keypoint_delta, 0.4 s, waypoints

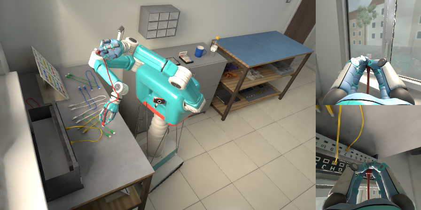R -168 971 912, -34 76 -55, 49 -36 -80, 9, tips 0 -5 122, 6 0 123, 0 17 123, -15 0 122. L -167 477 846, -51 -27 -82, -49 -69 53, 3, tips 0 1 120, 6 0 123, 0 -15 122, -16 0 122. Base. Camera 1164, 10 66 75, 99 -14 0

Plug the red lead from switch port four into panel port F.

R500500500504497493496503507t500525479i465500466m500464472r535500471 L500500500502503498498497502t500487491i473500478m501525483r526500483 B500500500
